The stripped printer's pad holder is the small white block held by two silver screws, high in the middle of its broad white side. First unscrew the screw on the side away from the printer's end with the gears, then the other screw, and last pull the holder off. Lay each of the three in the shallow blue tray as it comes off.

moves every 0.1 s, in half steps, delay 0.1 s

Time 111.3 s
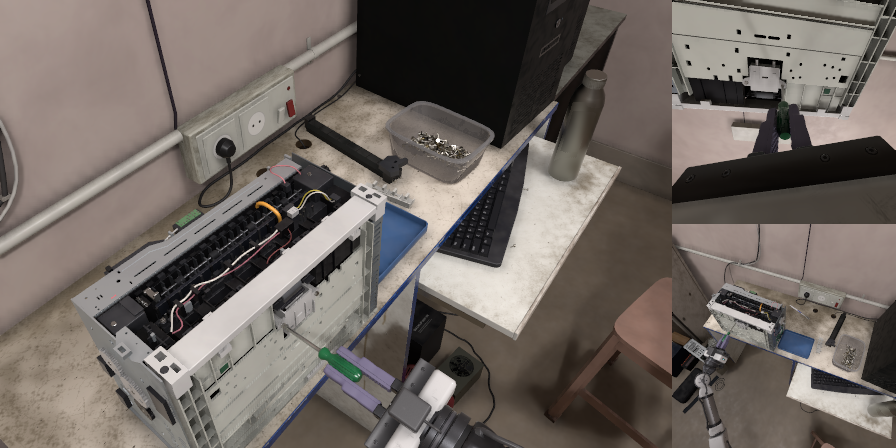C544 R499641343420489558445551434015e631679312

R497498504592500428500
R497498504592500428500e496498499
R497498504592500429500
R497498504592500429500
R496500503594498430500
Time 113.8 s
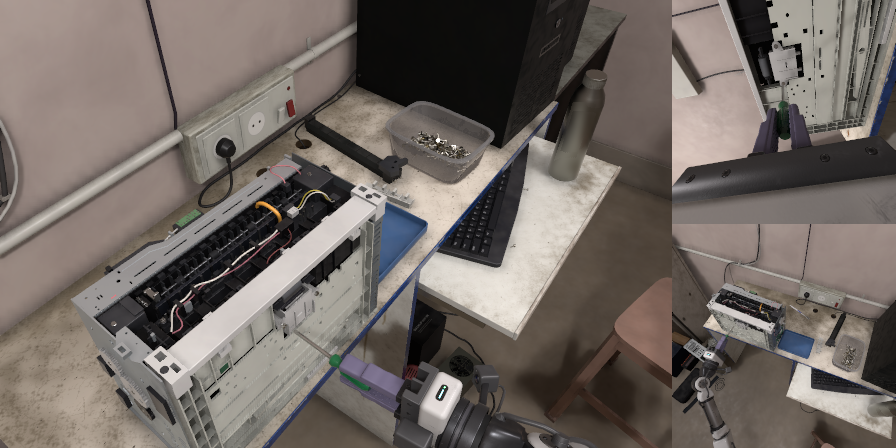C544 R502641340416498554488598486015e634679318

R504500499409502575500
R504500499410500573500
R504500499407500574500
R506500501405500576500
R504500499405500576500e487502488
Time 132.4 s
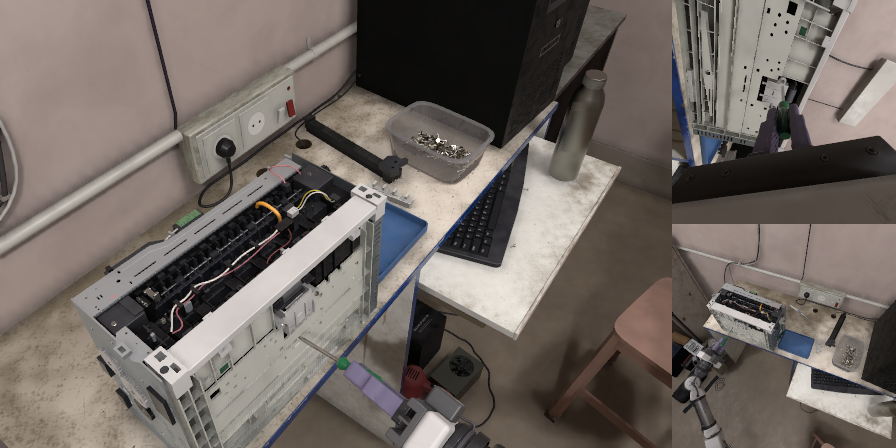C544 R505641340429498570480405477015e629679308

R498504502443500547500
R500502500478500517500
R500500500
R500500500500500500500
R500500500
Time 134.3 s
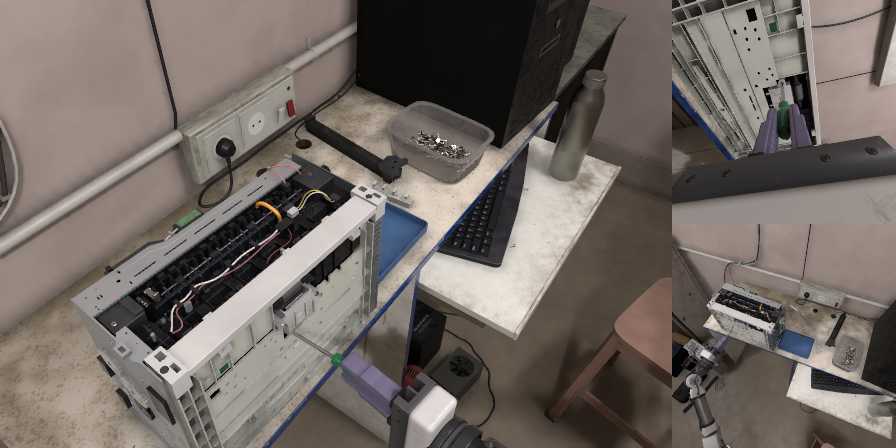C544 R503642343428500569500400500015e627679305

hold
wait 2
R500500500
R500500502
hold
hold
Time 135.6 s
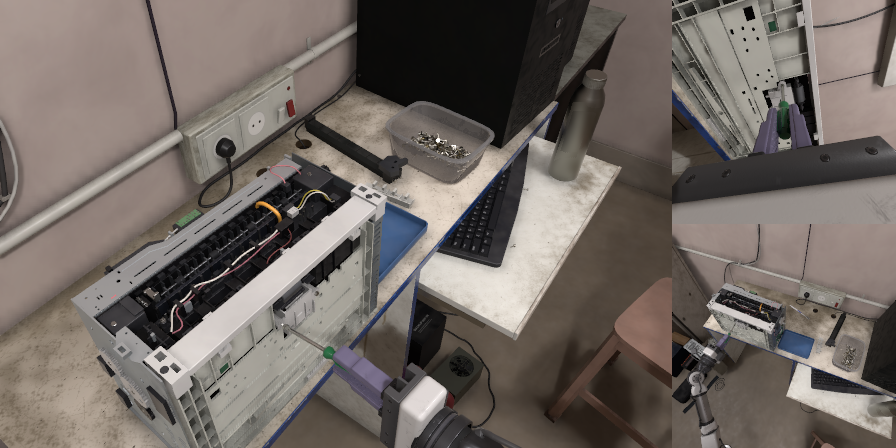C544 R501642344428500569505400505015e626679303

R500498500532500474500
R500500500509500493500
R500502500477500519500
R500502500489500509500
R500498500518500484500
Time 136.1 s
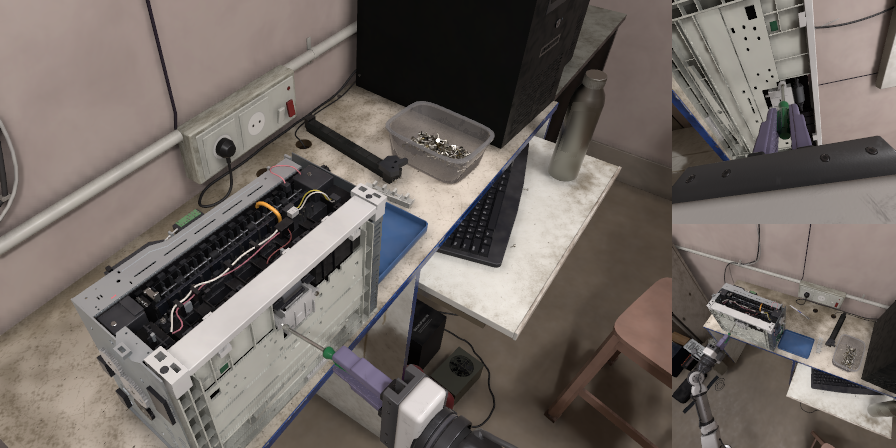C544 R501642344428500569505400505015e626679303

R500498502516500488500
R498500502496500501500
R498502502491500507500
hold
hold
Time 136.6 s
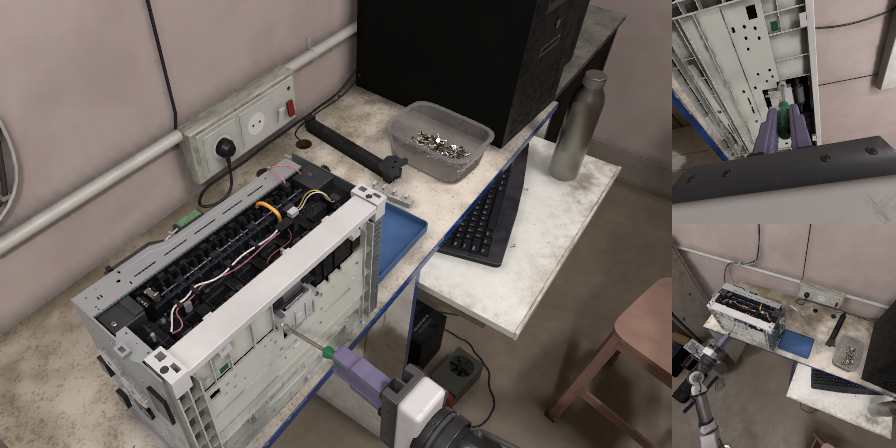C544 R501642344428500569500400500015e626679302

hold
R498498502536500471500
R497494504572500441500
R496494503588498427500
R496494503590498427500
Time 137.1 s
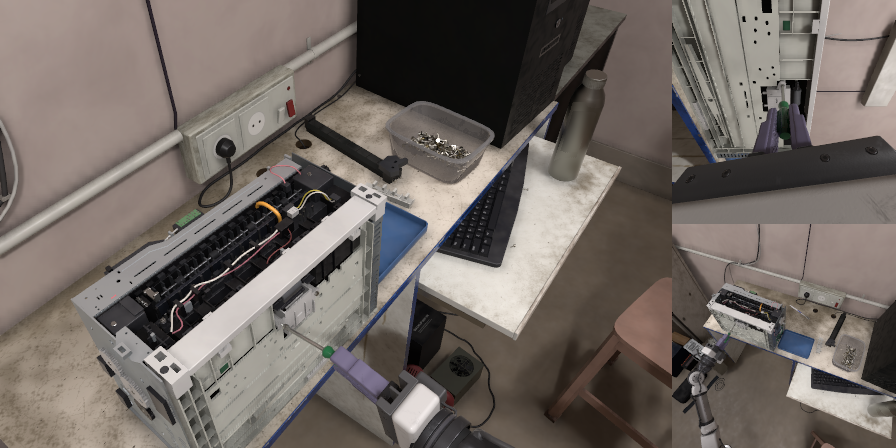C544 R501641344428497569474408469015e626679303

R496496501592500428500
R496496501593500426500
R496496501593500426500
R496496501593500426500e503500504
R496498501592500428500
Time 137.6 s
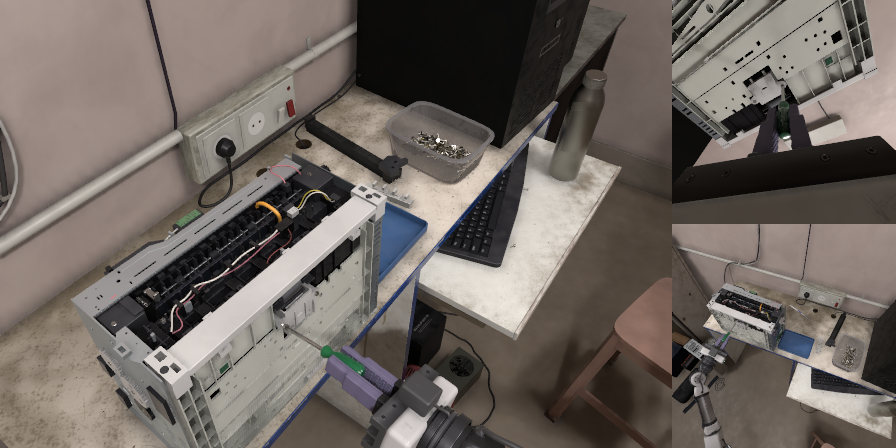C544 R500640343424494564436489424015e628679307

R496498501592500428500
R496500501592502428500
R496500501592502428500
R496500501594500428500
R496502501594500428500
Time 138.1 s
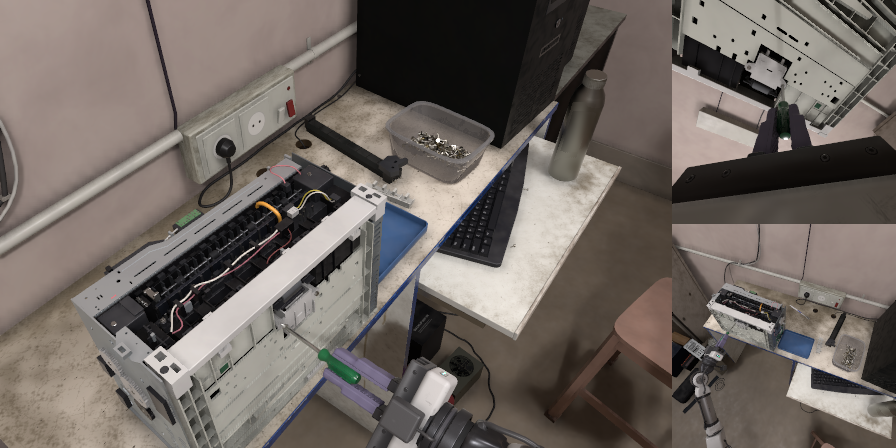C544 R499640342420497560463580453015e628679308

R496502503594500428500
R497502504594500428500
R497502504594498428500
R497502506594498430500
R499502506594498430500
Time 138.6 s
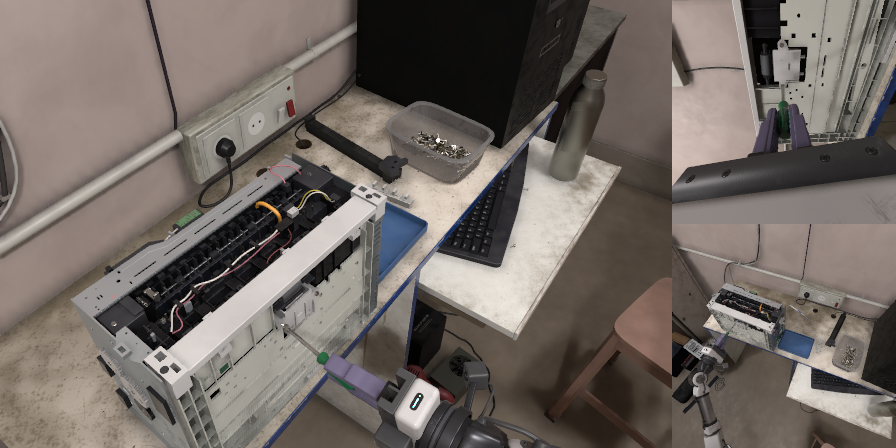C544 R499642341420505560527592529015e626679304

R499502506594498428500e493500489
R499500506594498428500
R501500508603496421500
R501500508601496423500
R501498506588496433500
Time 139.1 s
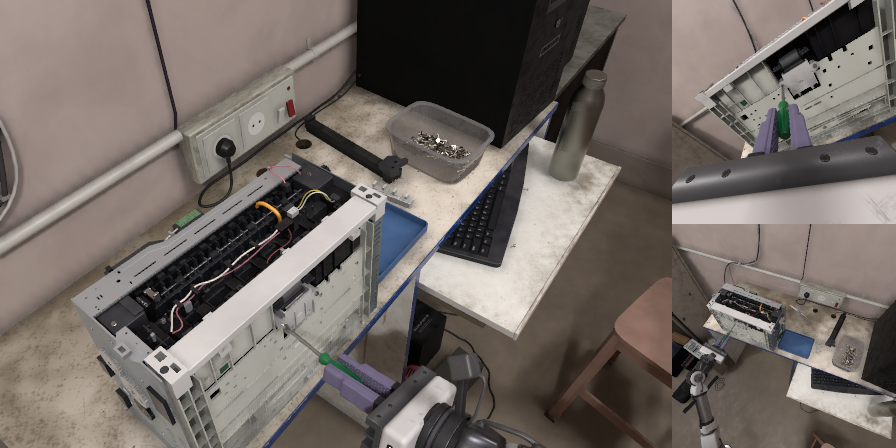C544 R500643342424508564565511575015e625679302

R502498502558498457500
R504498497524498483500
R507498493
R511496489495498505500
R512496485464500531500
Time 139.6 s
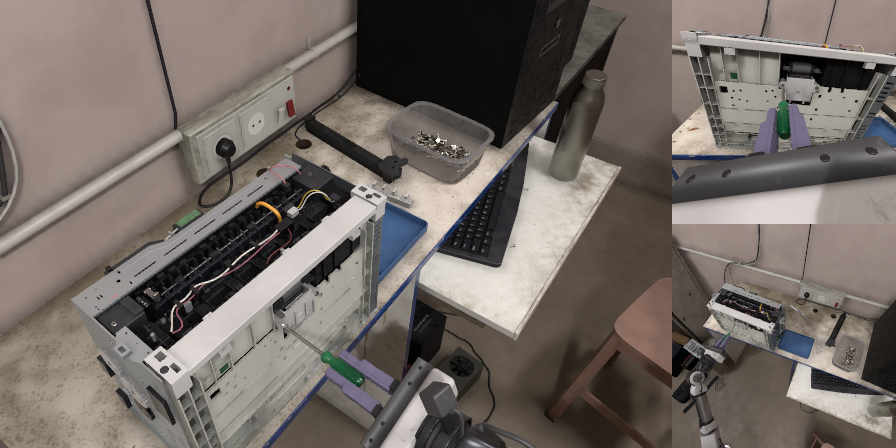C544 R500643343425507566562470573015e626679303

R508496485428502559500
R499500492410502573500
R499498494405500576500
R501494494405500576500
R503494494405502576500e511500511
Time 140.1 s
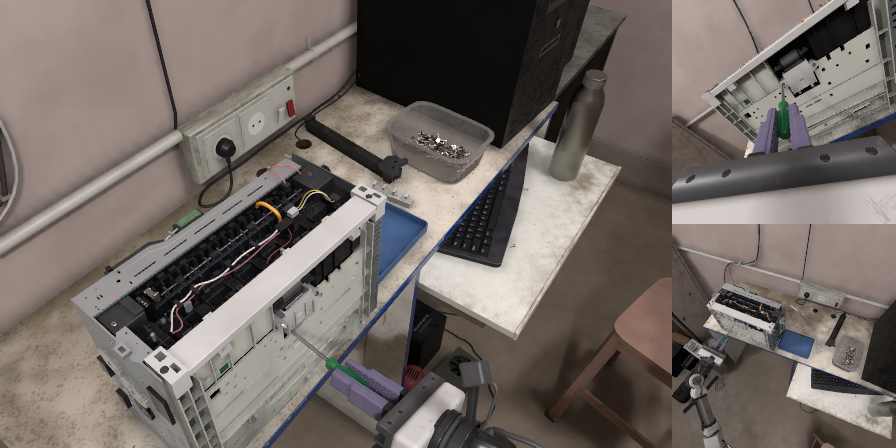C544 R501642340421505562554554564015e629679309

R503494496405502576500
R504494499405502576500
R504494497405500576500
R504494499405502576500
R506494501405502578500
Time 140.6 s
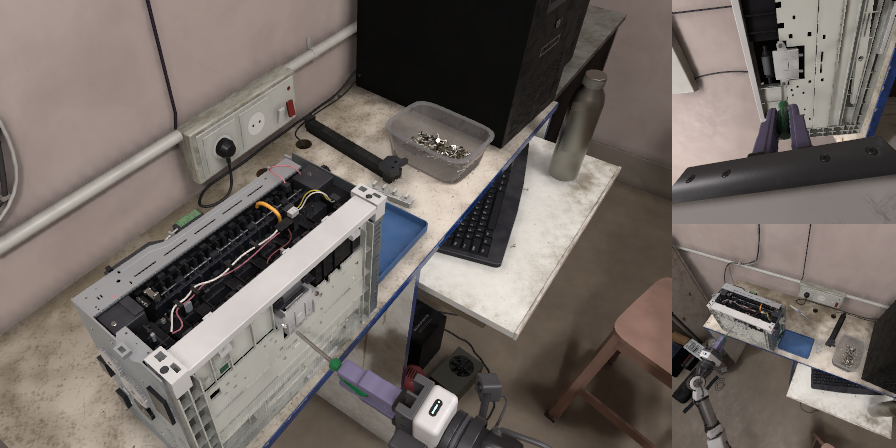C544 R502641339420499559494599492015e631679312

R506494501405502578500
R508496503405500576500
R508498501405500576500
R508500501405500578500
R508500501405502578500
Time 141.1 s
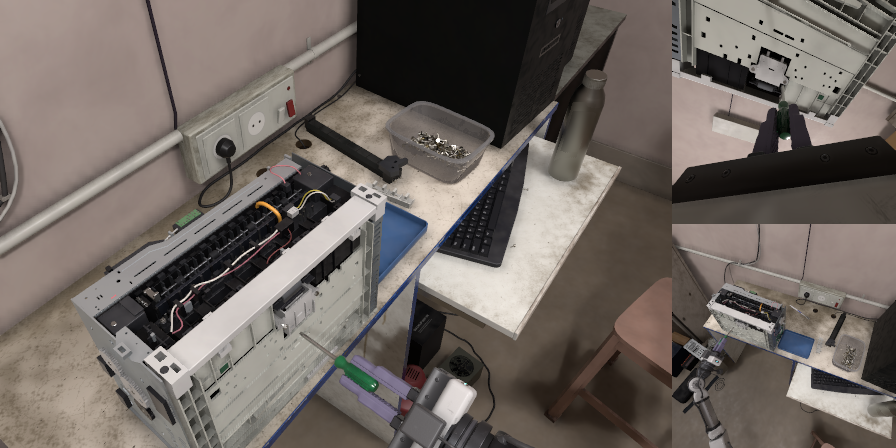C544 R504640339422494563440536429015e632679314

R508502503405502576500
R506504501405500576500
R504506503405500578500
R499506504405500578500
R497506506405502576500
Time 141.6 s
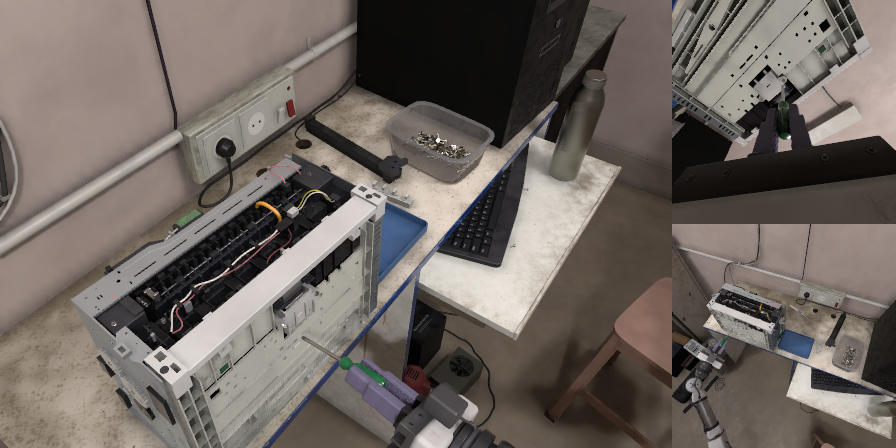C544 R506641340427495568453433443015e631679312

R497506504410500571500
R500502502443500547500
R500500502
R500500500496500503500
hold
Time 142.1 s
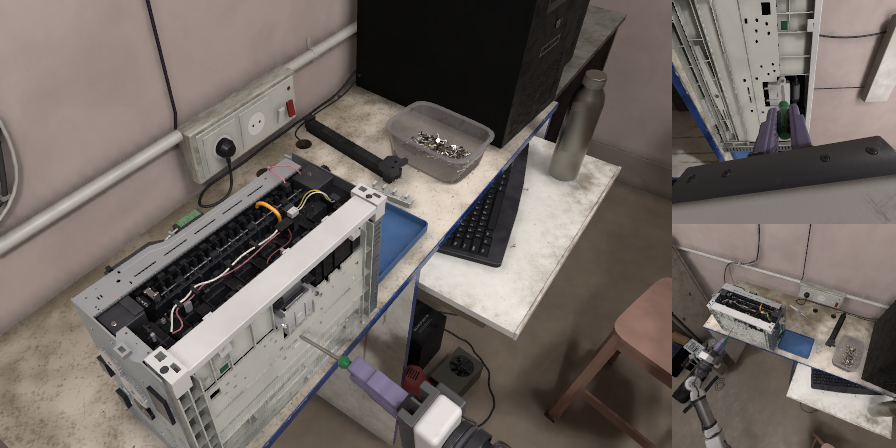C544 R505641341428498569489402486015e630679310

hold
R488500500509508495500
R477500503513514492500
R475500505511510495500
R485500510504504499500
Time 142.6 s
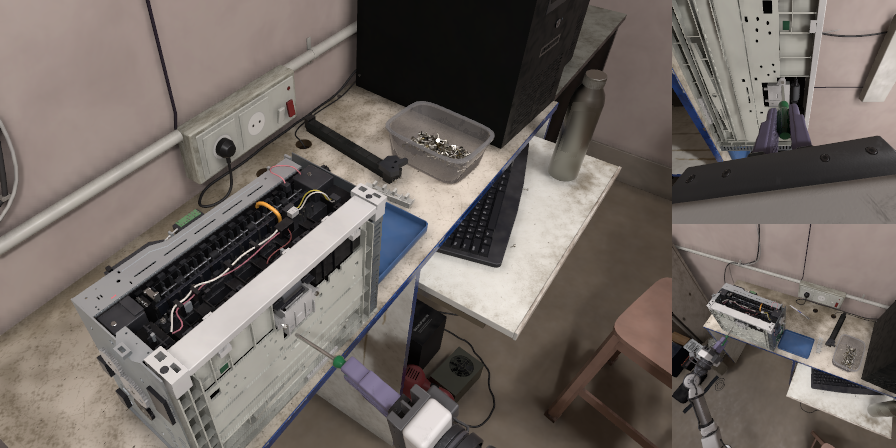C544 R502642341432498574485403483015e625679300

hold
hold
hold
R498498500
R496498499
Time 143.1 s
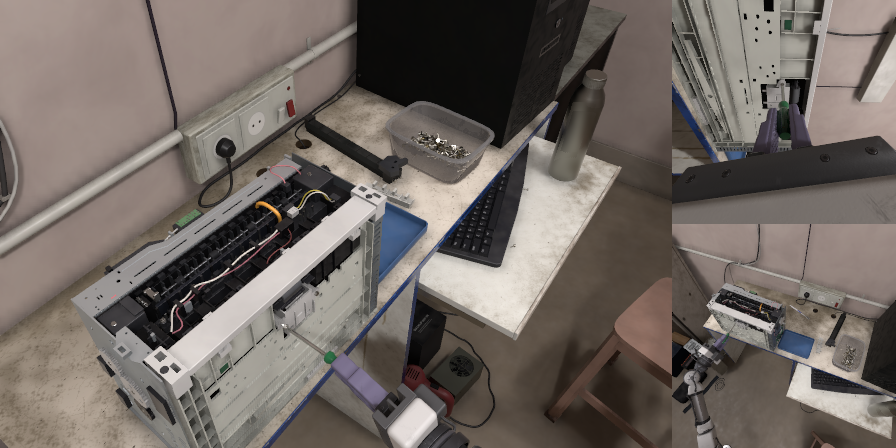C544 R501642342433497574484403482015e624679299

hold
hold
hold
R500500502
R497500504498500502500
R497500504489500511500
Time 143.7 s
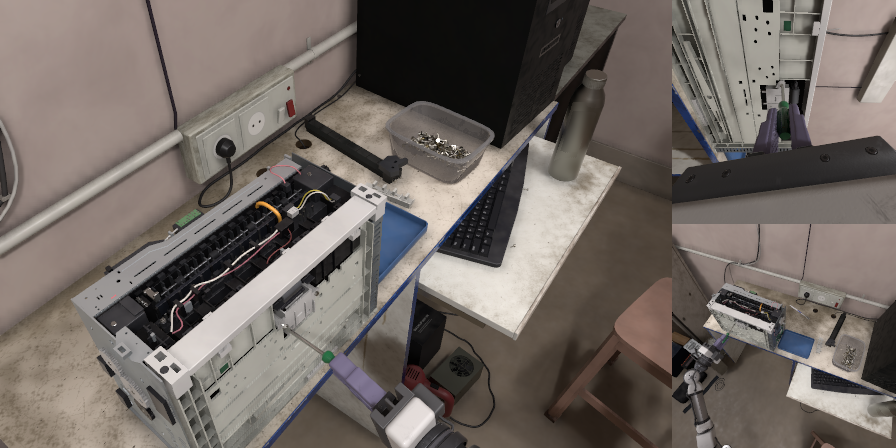C544 R500641343433497574485403482015e623678298

R498500502484500514500
R498498502507500495500
R498498502532500474500
R498500502511500491500e500502512
R498502502477500519500
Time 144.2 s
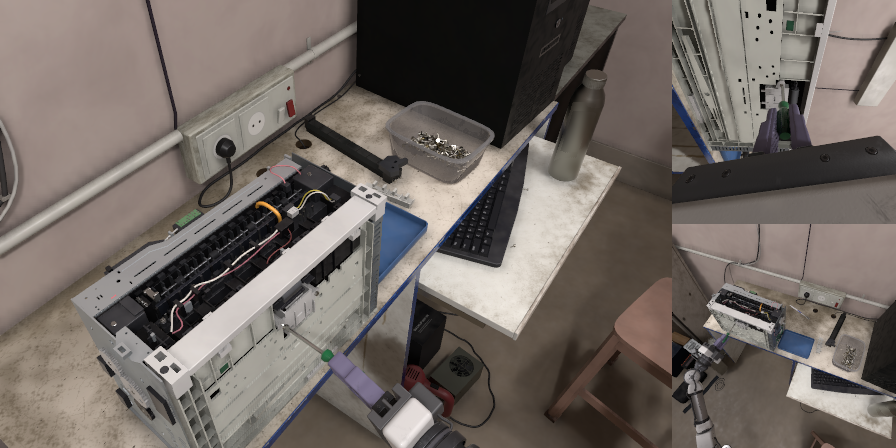C544 R500641342433496574482404479015e623679298

R499502504489500509500
R499500504518500486500
R499500504516500488500
R497500504498500502500
R496500503491500505500
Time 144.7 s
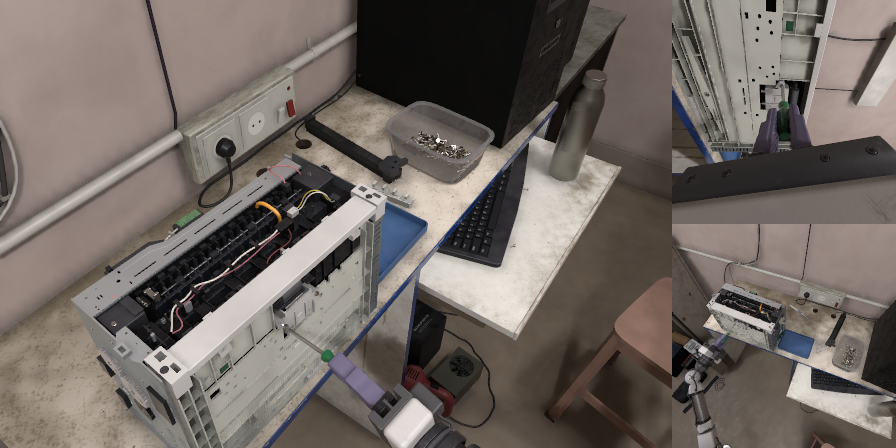C544 R500641343433496574483403480015e623679299

hold
hold
hold
R497500504486500512500
R499500504480500517500
R500500502509500495500
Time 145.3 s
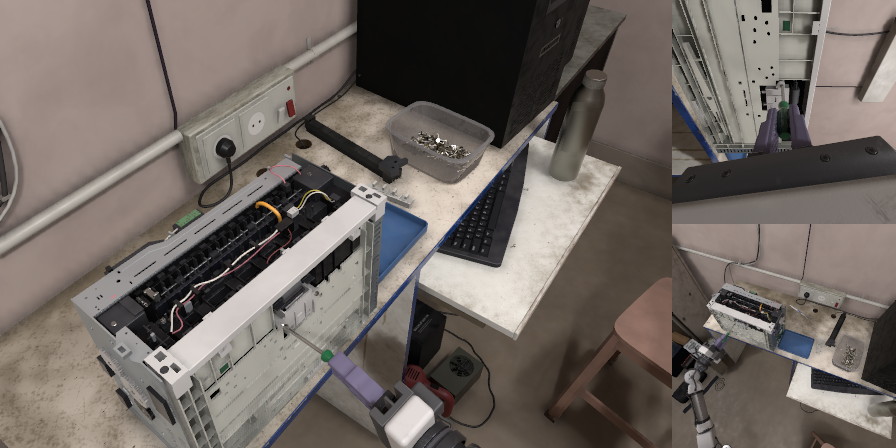C544 R500641342433498574490401488015e623679298

R500500502536500472500
R498500502509500491500
R498500500473500521500
R498502500493500507500
R498502502527500479500
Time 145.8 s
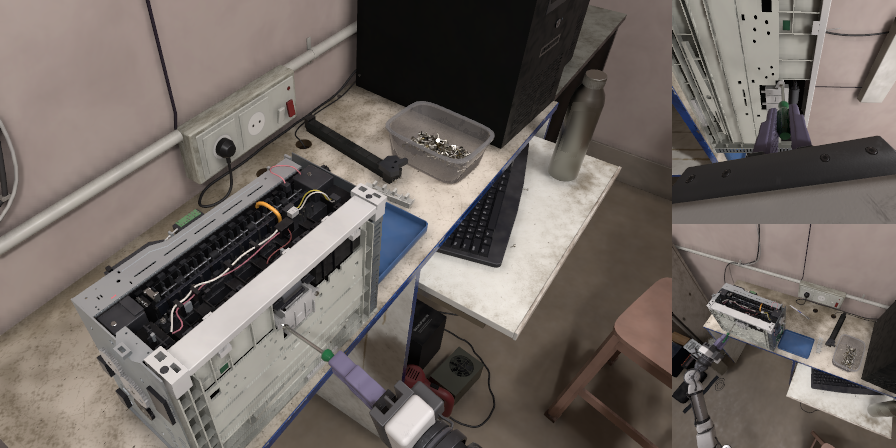C544 R500641343433498574490401487015e623679298

R500502502507500493500
R500502502471500520500
R500502502491500505500
R499500504527500477500
R500500502509500493500e501502508
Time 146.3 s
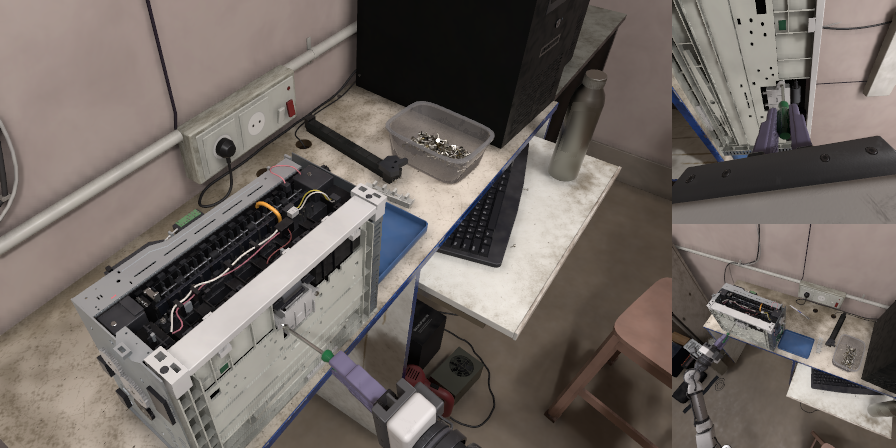C544 R500642343433497574484403482015e624679298

R500498502473500523500
R500498502493500507500
R498498502529500476500
R496500501522500483500
R496502501491500507500
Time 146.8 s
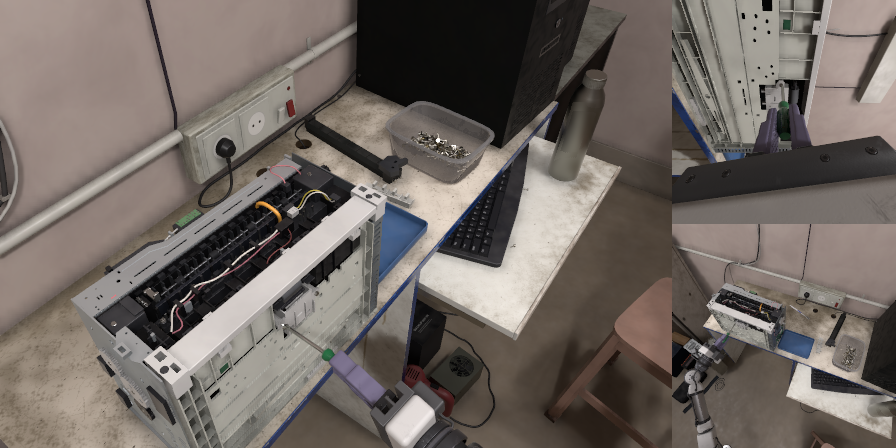C544 R501641343432496574479406475015e624679299

R496502503484500512500
hold
R496502503
hold
R496502503498500502500
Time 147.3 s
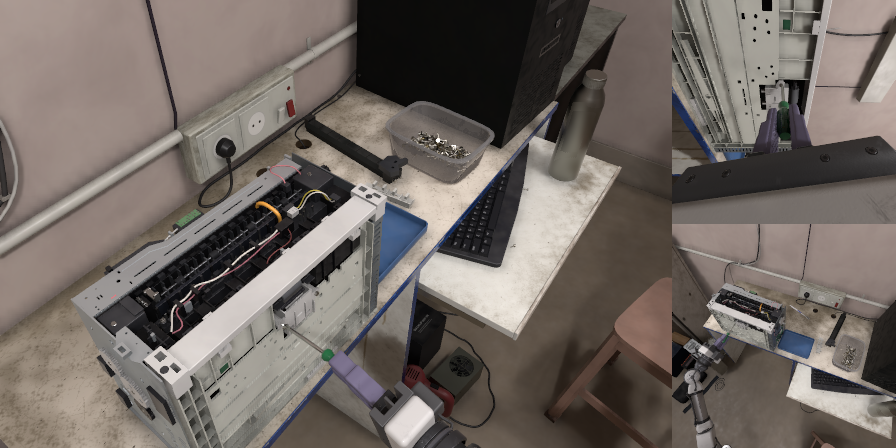C544 R500641343433497574484403481015e623679298

R496500501487498510500
R496500499480498515500
R496500499507498495500
R496502499534500472500
R498502502509500491500e501500508
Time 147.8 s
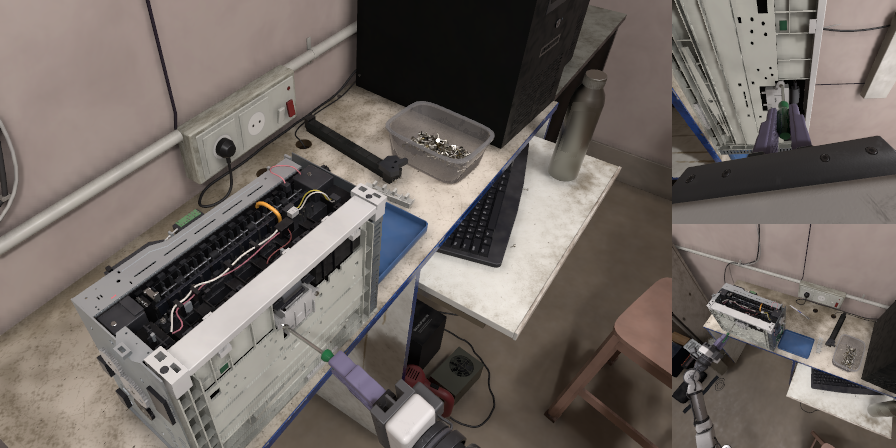C544 R500641342433496574481404478015e623679298

R498504502473500521500
R500504502493498507500
R499504504527500477500
R499502504507500493500
R499500504471500522500
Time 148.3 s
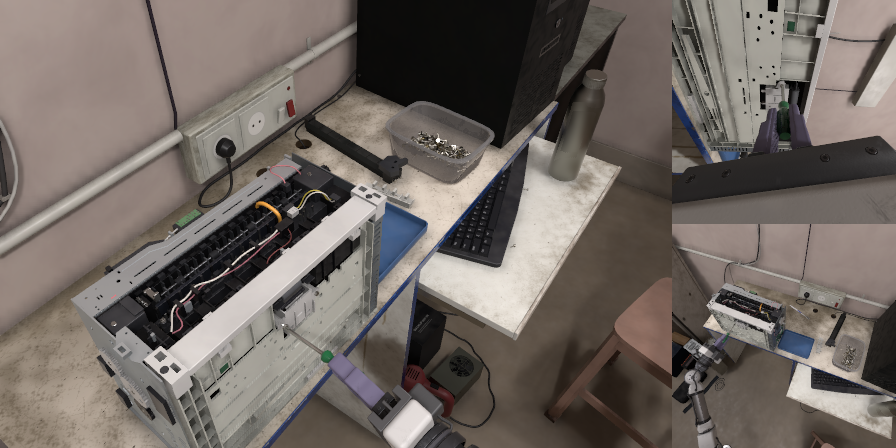C544 R500642343432496574482404478015e624679299

R499498504491500507500
R501498504527500477500
R499498504507502493500
R498496502473502523500
R498498500491500507500
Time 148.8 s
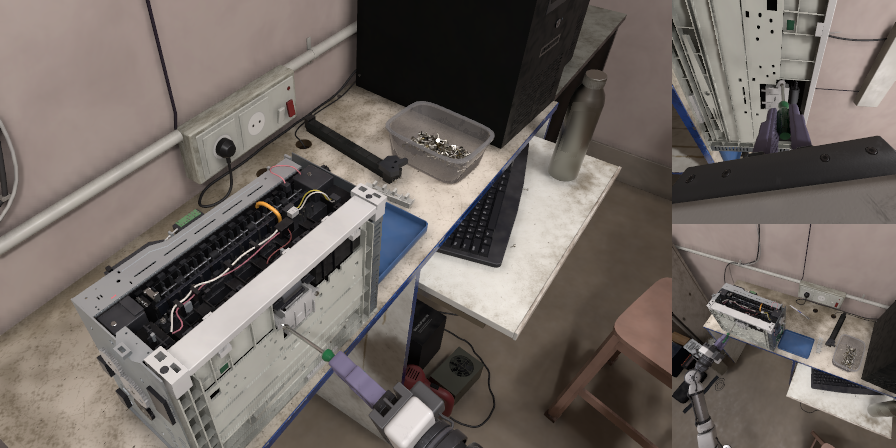C544 R500641343433498574487402486015e623679297

R498498500529500478500
R496500501520500485500
R496502503491500507500e496500501
R496502503484498514500
hold
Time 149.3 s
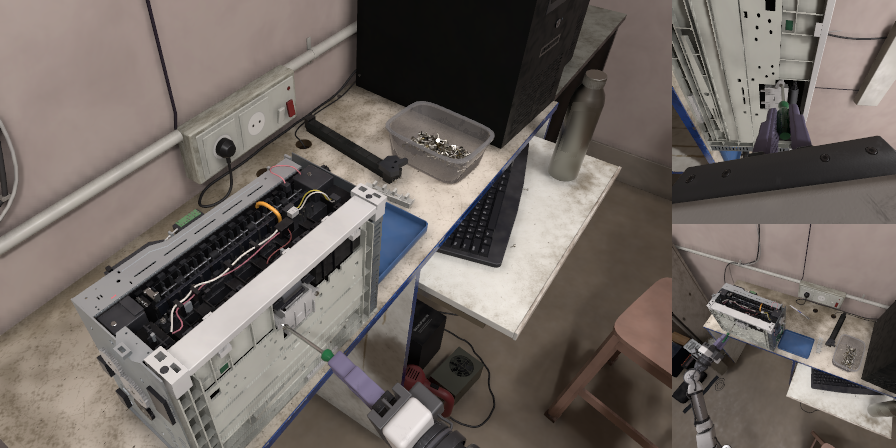C544 R500641343433497574484403481015e623679299

hold
hold
R500502498
R507502493
R516500484
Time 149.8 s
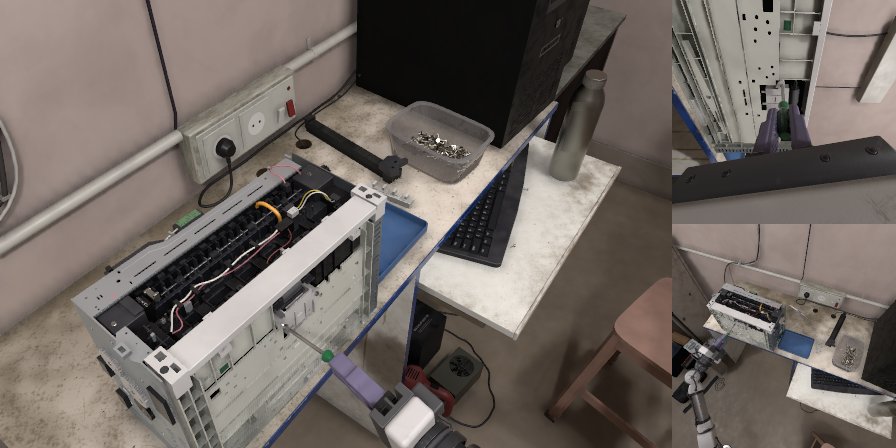C544 R501642342433496574485403481015e624679300

R523498479
R516500486
R506500497
hold
hold
R493500507498500500500
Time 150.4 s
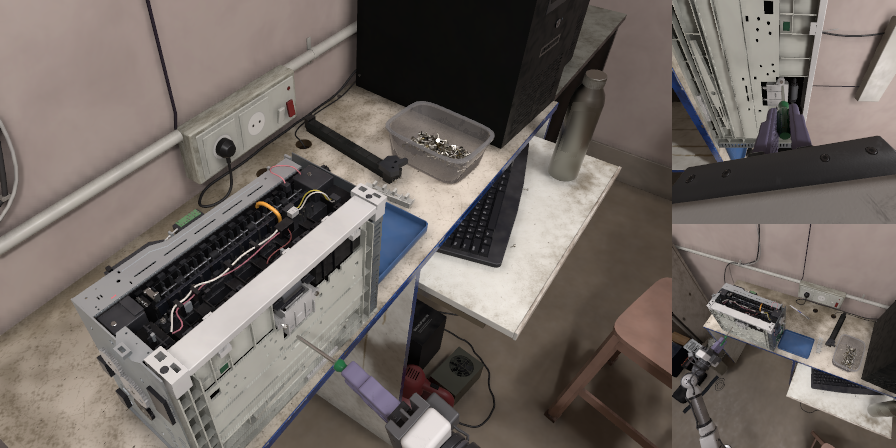C544 R504641339432496574485403481015e626679303

R486502512496500501500
R484502514
R489500511
R493498505
R498500502
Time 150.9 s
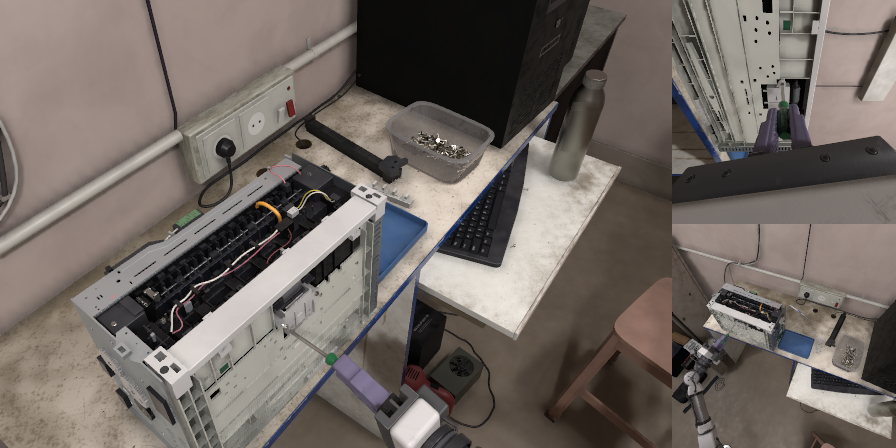C544 R501642342432497574486402483015e624679300

hold
hold
R500500502
R499500504
hold
hold
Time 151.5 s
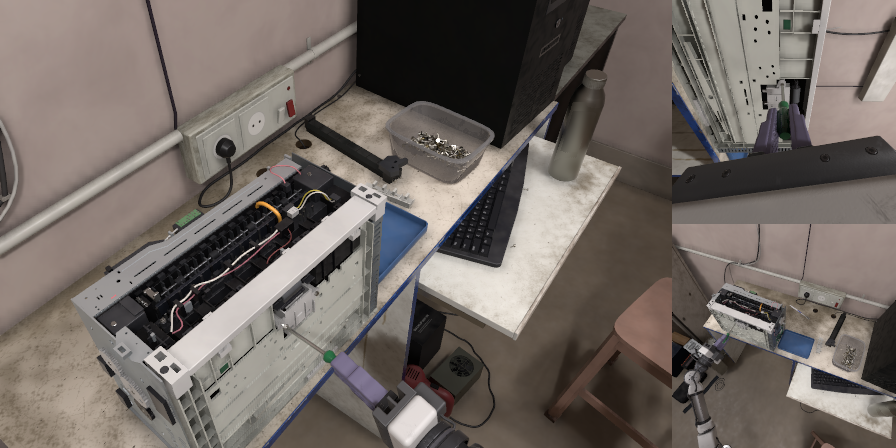C544 R501642343432497574486402483015e624679300

hold
R498500502
R496500503498500502500
R496500501489500511500
R498500502484500514500
R498500502509500495500
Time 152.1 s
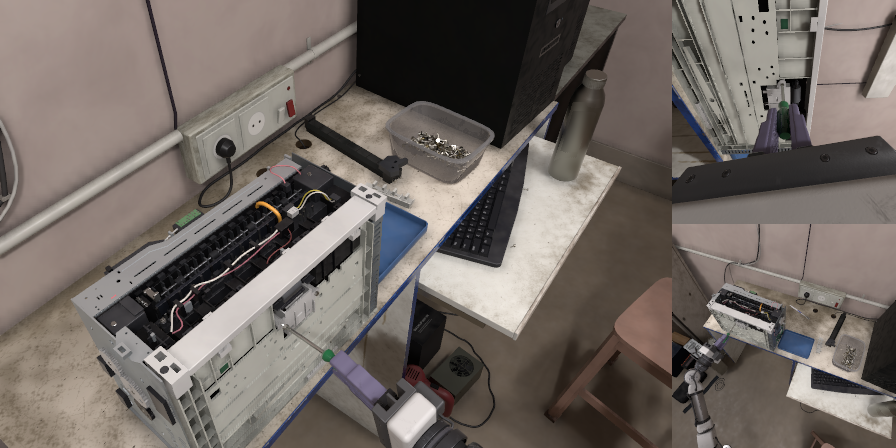C544 R501642343433498574491401490015e623679298

R498500502531500476500
R498500502509500491500
R498500502478500517500
R498500502489500509500
R499500504518500486500
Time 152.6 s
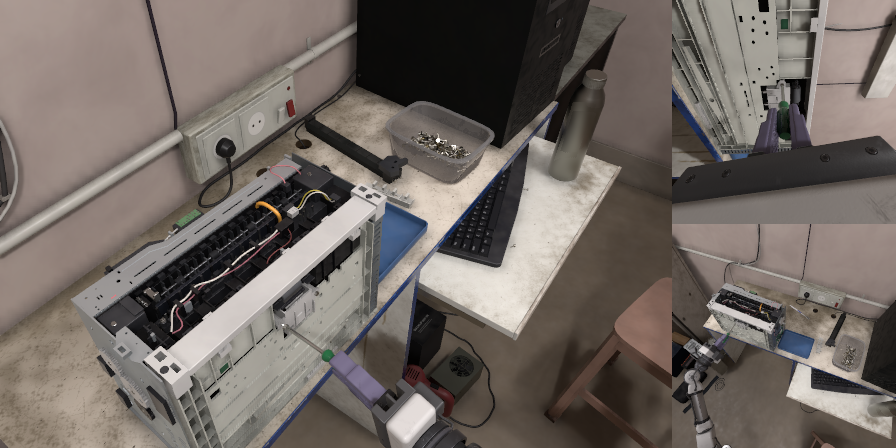C544 R501642343433498574488402487015e623679298

R497500504516498488500
R496500503498500502500
R496500503491500507500
hold
hold
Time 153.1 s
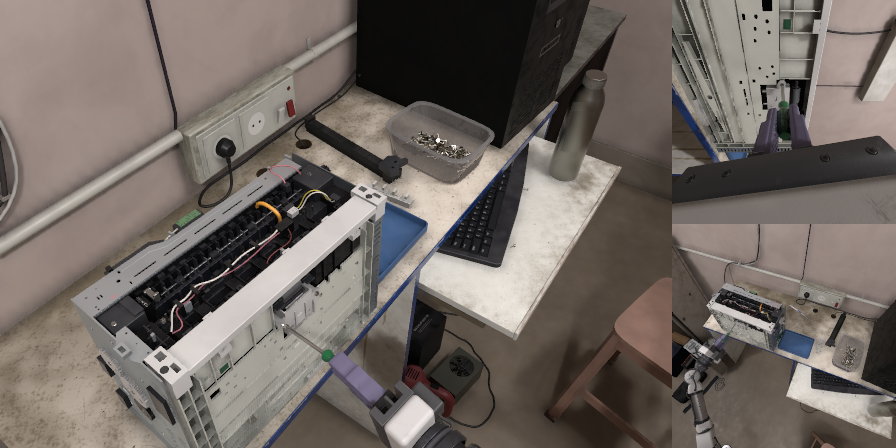C544 R501642343433497574485402483015e623679298

hold
R497500504486500512500
R498500502480500517500
R500500502509500495500
R498498502536498472500
R498500502509500493500
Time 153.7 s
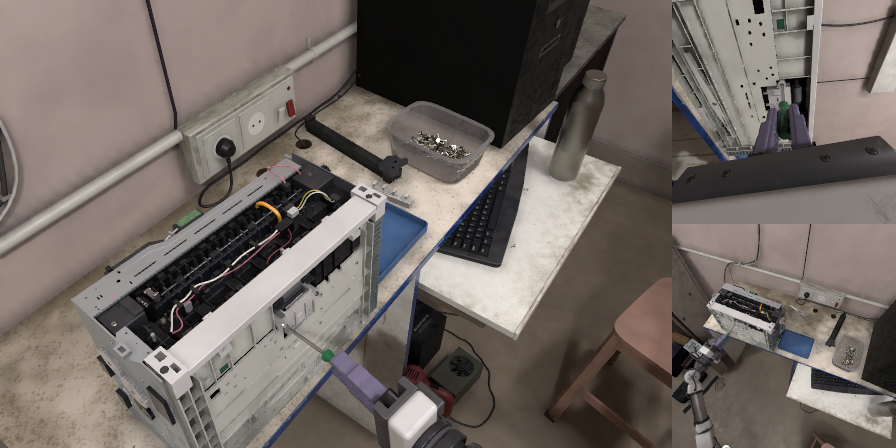C544 R501642343433497574486403483015e624679298

R498500500473500523500e493498493
R498502500493500507500
R498502502527498477500
R498502502509498493500
R498502502473500523500
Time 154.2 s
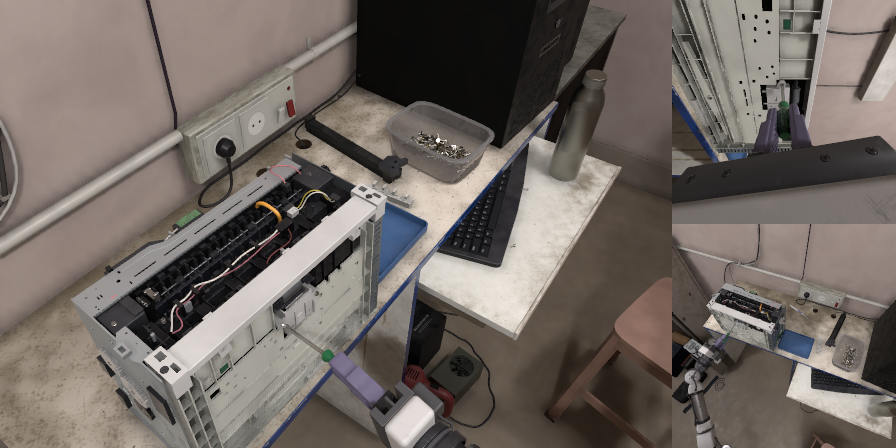C544 R501642343433496574481405477015e624679299

R500502502491500507500
R499500504525500477500
R499500504507500493500
R500498502473500523500e495498495
R502498500491502507500
